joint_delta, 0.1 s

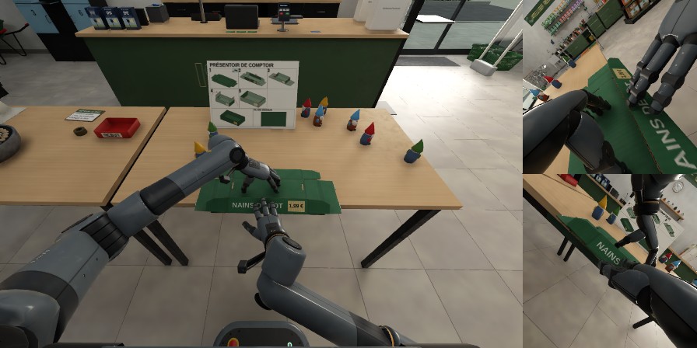R joints -1 26 -61 124 -25 -75 58, 391 -10 754, 13 2 -99, 98 16 13, 51, tips 71 87 86, 34 146 92, 6 162 88, -22 148 92. L joints 42 32 -46 91 75 -65 -39, 564 5 776, 2 -2 -100, -7 100 -2, 96, tips 18 11 122, 29 -107 123, 6 -109 124, -18 -107 121. Torso joints 590. Base. Head 0 48. Camera 125 1 1344, 67 0 -74, 0 -100 0

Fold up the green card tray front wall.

R501492507546534441468496t500500500i500500501m500494511r501497504 L503494488485498493499491t502497501i500500500m500507503r500500500 T499 B500500500
